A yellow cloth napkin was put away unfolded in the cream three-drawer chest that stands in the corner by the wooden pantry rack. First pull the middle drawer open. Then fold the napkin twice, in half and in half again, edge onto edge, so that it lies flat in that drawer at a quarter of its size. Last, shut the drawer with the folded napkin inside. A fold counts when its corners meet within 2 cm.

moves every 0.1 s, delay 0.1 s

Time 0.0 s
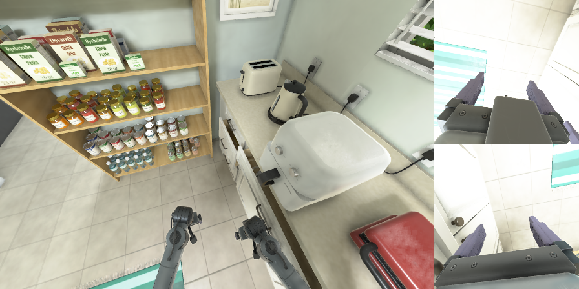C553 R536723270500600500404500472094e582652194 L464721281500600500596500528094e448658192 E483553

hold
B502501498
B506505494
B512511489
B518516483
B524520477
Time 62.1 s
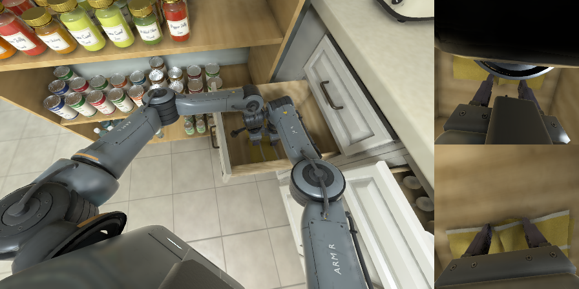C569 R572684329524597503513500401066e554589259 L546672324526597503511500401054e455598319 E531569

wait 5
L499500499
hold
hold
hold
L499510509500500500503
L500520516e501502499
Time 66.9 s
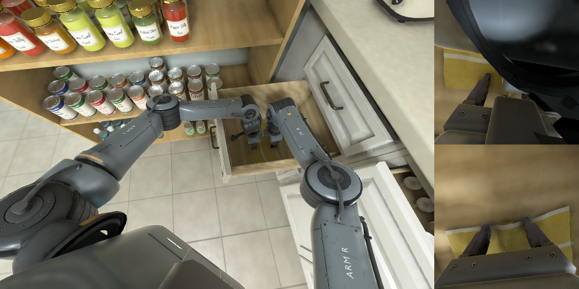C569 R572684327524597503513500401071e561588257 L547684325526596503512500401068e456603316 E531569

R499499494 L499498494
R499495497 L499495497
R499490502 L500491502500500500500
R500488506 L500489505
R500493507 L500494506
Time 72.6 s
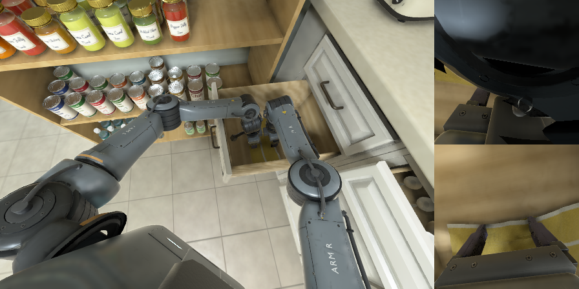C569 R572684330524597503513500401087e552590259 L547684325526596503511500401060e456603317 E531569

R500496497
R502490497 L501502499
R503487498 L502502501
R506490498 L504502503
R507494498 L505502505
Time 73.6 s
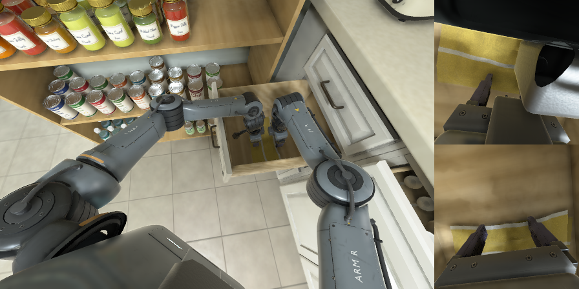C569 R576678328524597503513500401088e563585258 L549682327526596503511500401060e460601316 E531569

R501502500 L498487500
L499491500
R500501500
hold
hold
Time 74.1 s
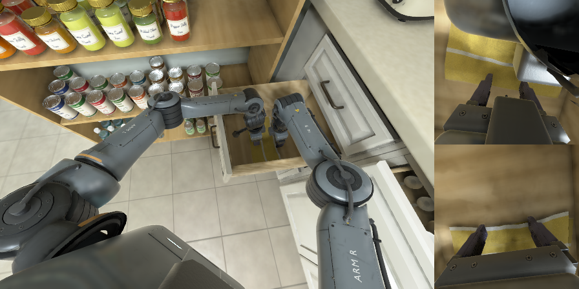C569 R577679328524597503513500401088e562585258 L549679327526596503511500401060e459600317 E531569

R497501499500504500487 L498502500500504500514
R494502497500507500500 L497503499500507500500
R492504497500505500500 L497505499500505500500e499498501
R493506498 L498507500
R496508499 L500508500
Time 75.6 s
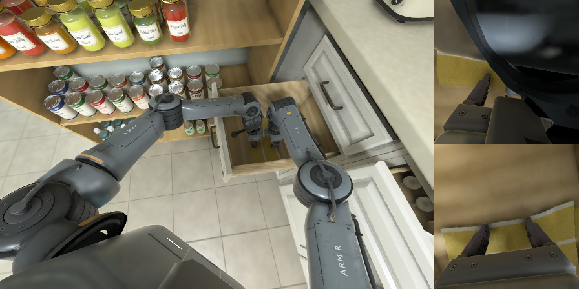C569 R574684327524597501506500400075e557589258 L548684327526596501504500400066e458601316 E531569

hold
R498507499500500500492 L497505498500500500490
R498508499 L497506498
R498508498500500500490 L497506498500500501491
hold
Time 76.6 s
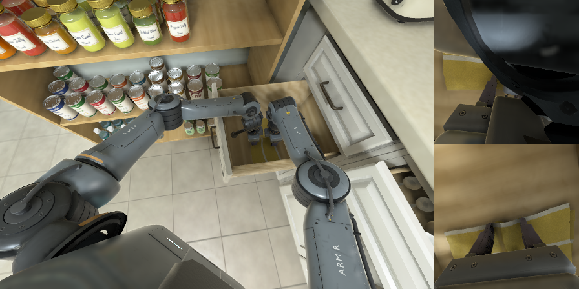C569 R574684327524597502506500400045e556589258 L548684327527596501504500400040e458602316 E531569

R499508497500500500496
hold
hold
R498508497500500500490 L497506498500500501492
R498507497500500500490 L497505498500500501490
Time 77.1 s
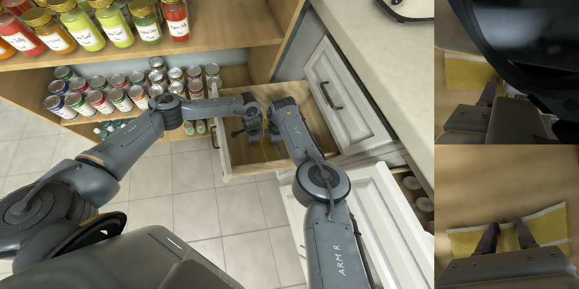C569 R574684327524597502506500400033e556590258 L548684327527596501504500400040e458602316 E531569

R498508496500500500490 L497506498500500501490
R498508497500500500490
R498507497500500500490
R498506497500500500490 L497504497500500500490
R498505497500500500491 L497504497499500500490
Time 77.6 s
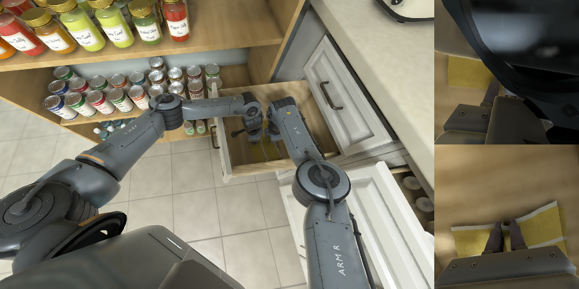C569 R574684327524597502506500400016e556589258 L548684327527596501504500400021e458601316 E531569

R498505497500500500491 L498504498499500500490
R498503498500500500492 L498502498500500500490
R498502498499500500492 L498501498500500501490
R498502498499500500492 L498501498500500501492
R499503499 L499502499500500500495
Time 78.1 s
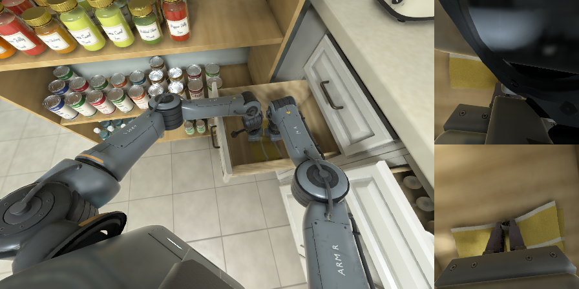C569 R573684327524597501505500400015e555589259 L548684327526597501504500400007e459601317 E531569

hold
hold
hold
R499501499 L500500499
R499500499 L500498499
R500498500 L499497500
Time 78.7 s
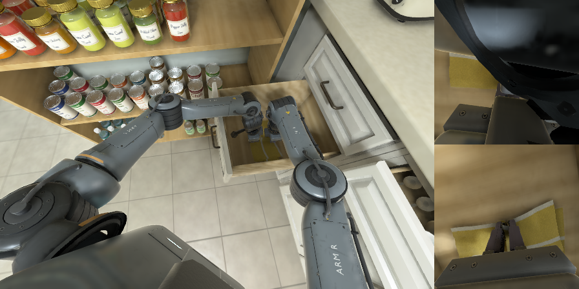C569 R573684327524597501506500400015e555589259 L548683326526597501504500400004e458601317 E531569

R500497501 L499497500
R499498502 L499497500
R500498502 L499498500
L499499500
hold
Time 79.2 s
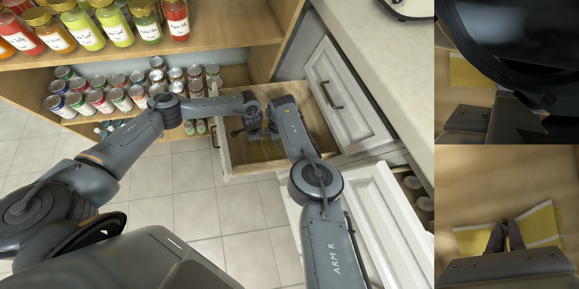C569 R573682328524597501506500400015e553589259 L547682326526596501504500400004e458601317 E531569

hold
hold
R500502498500499500510 L499502500
R500504496500499500505
R501504496
R501503498501500500500 L500501500
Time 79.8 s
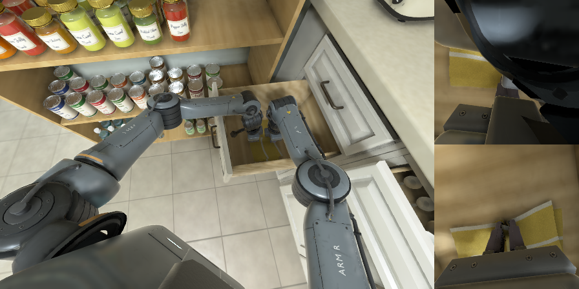C569 R573684327524597501506500400025e557589258 L547682326526597501504500400004e458601317 E531569

R500501502503498500500
R499499504505496500500
R499498506507495500500
R499498508508493500490
R499498508509492500490e526492491
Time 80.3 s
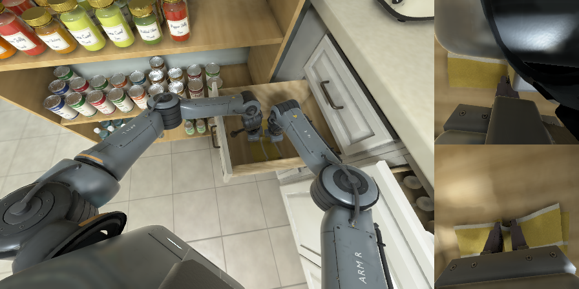C569 R573683329524596513514510402018e569587255 L547683326526597501504500400004e458601317 E531569

R499498508508492500491
R499498505506494500491
R499500503503497500492
R500501502501499500492
R500502501500500500492
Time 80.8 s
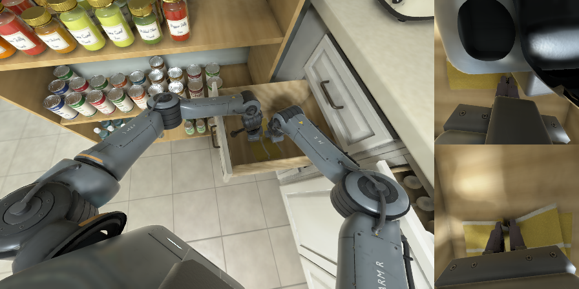C569 R573682332523594524523519404017e576584252 L547683326526597501504500400004e458601317 E531569

hold
hold
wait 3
R500500498499501500500
R500501496497503500500
R501501494495505501500
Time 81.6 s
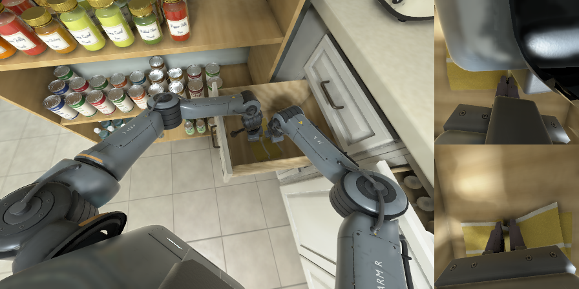C569 R573683331523595522521517404016e574585252 L547683326526597501504500400004e458601317 E531569

R501501492494506501500
R501502491494507501500 L500501500
R501502491494508501500
R501501491493508501500
R501501491493507501500
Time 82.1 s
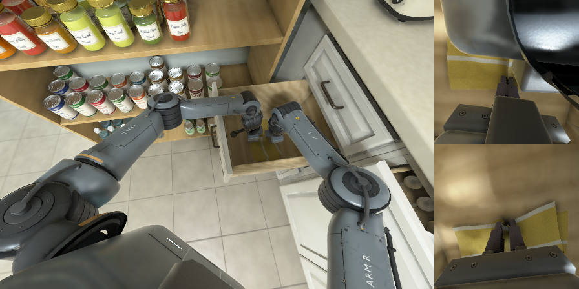C569 R573683327523597509508507401016e567587255 L547683326526597501504500400004e458601317 E531569

R501501493495505500500
R501501495497503500500 L500501500
R501501497498502500500
hold
hold
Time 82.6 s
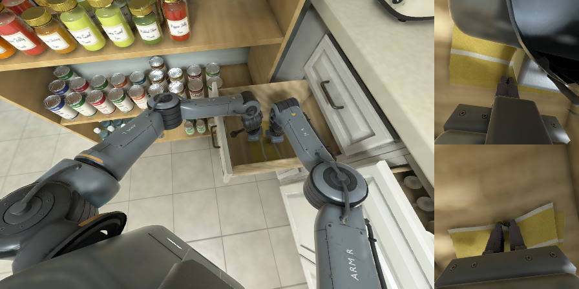C569 R574684324522597500501500400016e561588257 L547683326526597501504500400004e458601317 E531569

hold
R500500500500500500511
hold
hold
hold
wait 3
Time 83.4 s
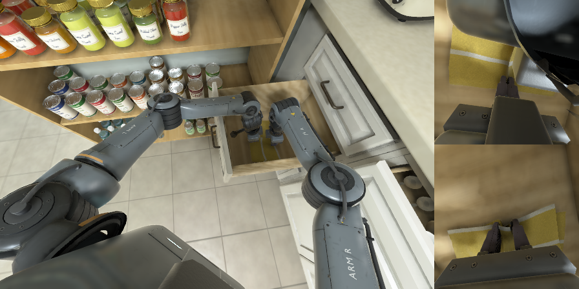C569 R574684324522597500501500400027e561588257 L547683326526597501504500400004e458601317 E531569

R501500500
R501499500
R502495500
R504489499499500500500
R507483496497500500500
R509479492495499499472
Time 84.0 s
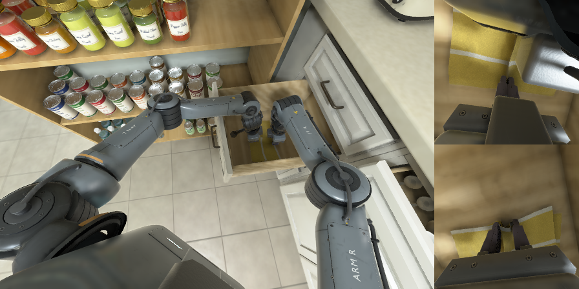C569 R576678323523597497501497400027e563585257 L547683326526597501504500400004e458601317 E531569

R511484481492498498500e507485501
R512495466488497497500e510487500
R511504462487497497500e508491497
R507509466489498499500e506495498
R504510475492499499500e503498498
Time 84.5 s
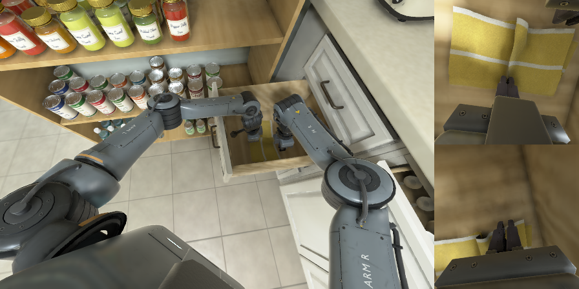C569 R581677306527594479505477403000e568579256 L547683326526597501504500400004e458601317 E531569

R502509484495499499500
R501506492
hold
R500500499 L500500500
hold
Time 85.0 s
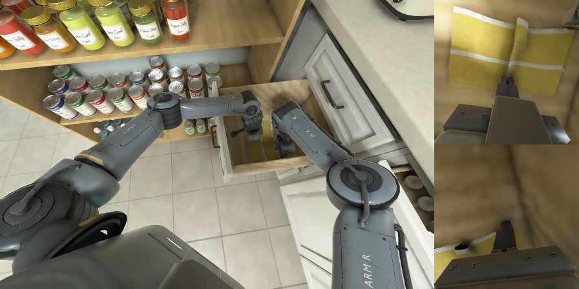C569 R582679303528593477506474404000e569579256 L547683326526597501504500400004e458601317 E531569

hold
R499503500500500501500
R497507498
R497509497500500501500
R498509498
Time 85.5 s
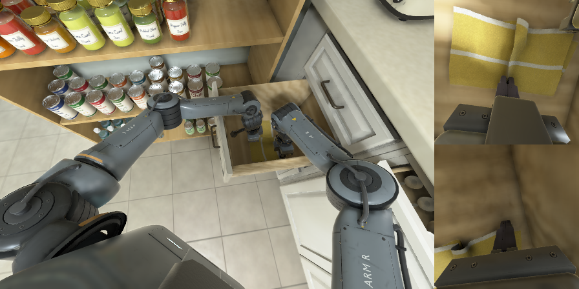C569 R581682302526594477506474404000e569581256 L547683326526597501504500400004e458601317 E531569

R499508498499501501500
R499505498
R498504495498500500500
R497504492497500501500
R495504490496500501500
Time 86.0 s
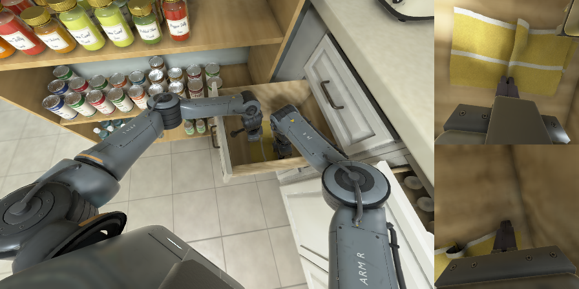C569 R580683301525593474505472404000e568582256 L547683327526597501504500400004e457601317 E531569

R495504489495500501500
R495504489496501501500
R496504491497501501500
R497504493497500501500
hold
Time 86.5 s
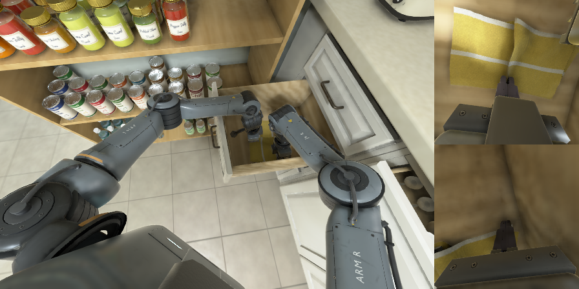C569 R579683298523592468505466406000e566583256 L547682327526596501504500400004e457601317 E531569

hold
R499504496
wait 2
L499500499500500500536
hold
L499501499
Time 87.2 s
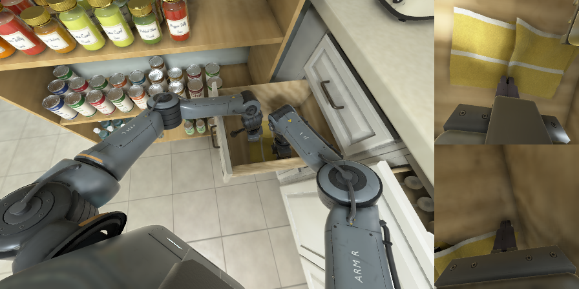C569 R579683298523592468505466406000e566583256 L547682327526596501504500400004e457601317 E531569

hold
hold
hold
hold
hold
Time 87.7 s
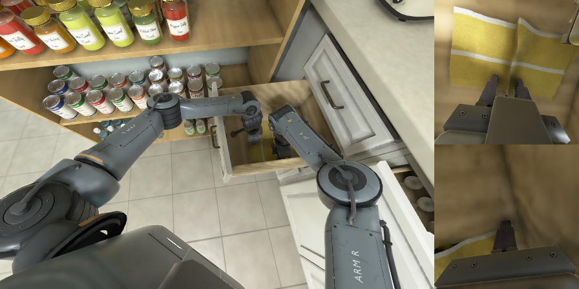C569 R579683298523592468505466406000e566583256 L547683327526596501504500400040e457601317 E531569

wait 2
L500501499
hold
L499500499
L499493500
L500483501
L503480508
L506483517501501499500
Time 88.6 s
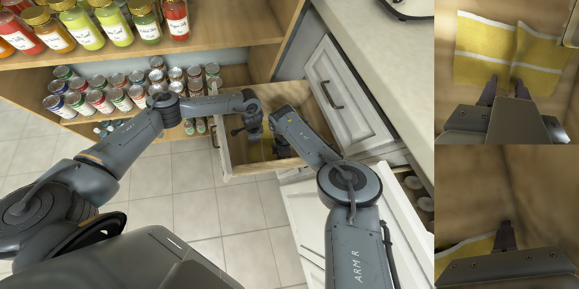C569 R579683298523592468505466406000e566583256 L547678328526596501504500400040e458598318 E531569

L511492526
L515503534502502499500e523489493
L515511529501502498500e526492491
L512516518499501499500
L507518508498501499500
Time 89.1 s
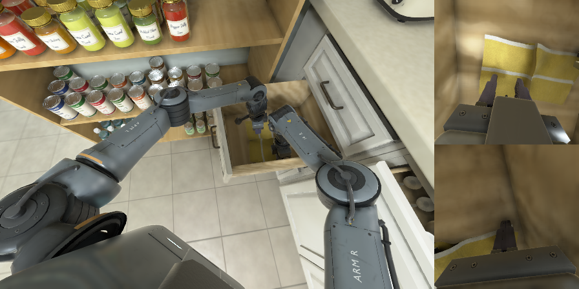C569 R579683297523592468505466406000e566584256 L554678343529596501501501400040e470594314 E531569

L504516501
L499512501500499500500
R501504498500499500500 L499506502
R503504498499498500500 L498504504500498500500
R506504498499497500500 L496504506500497500500
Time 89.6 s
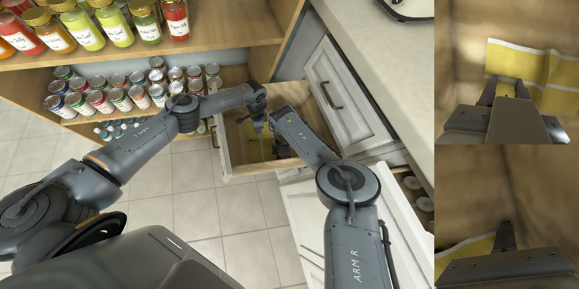C569 R579683298523592468506466406000e566584256 L556684345529596500502500400040e474596311 E531569

R507504499499496500500 L495504508500497501500
R507504499499496499500 L495504508500497501500
R507504499499496499500 L496504507500497500500
R507504498499496500500 L495504508499497500500
R506504498500497500500 L495504506499497500500
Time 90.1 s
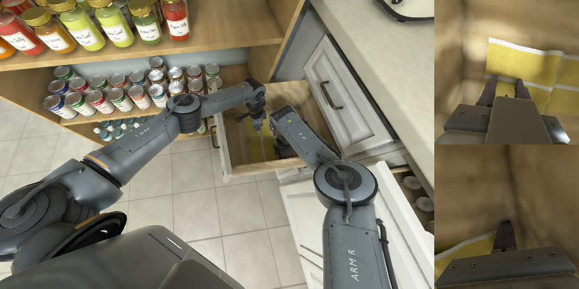C569 R582683298526591468513464407000e565584257 L555684349530596502507500400040e475595310 E531569

R505504498500498499500 L496504504
R503504498 L496504502500498501500
R501504498500499500500 L497504501500499501500
hold
hold
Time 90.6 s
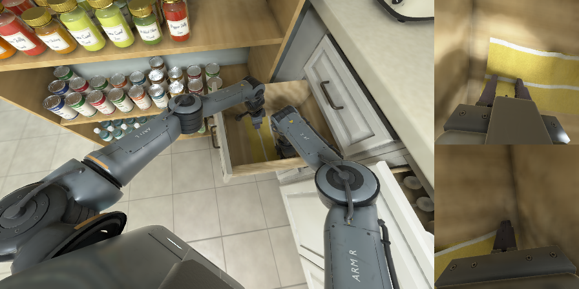C569 R584683298526591469516464408000e566583256 L554684351529596503509500400040e476595310 E531569

R500499499
R500494501501500500540
R500489508504501501540
R500487516507501502540
R499492528510502504540
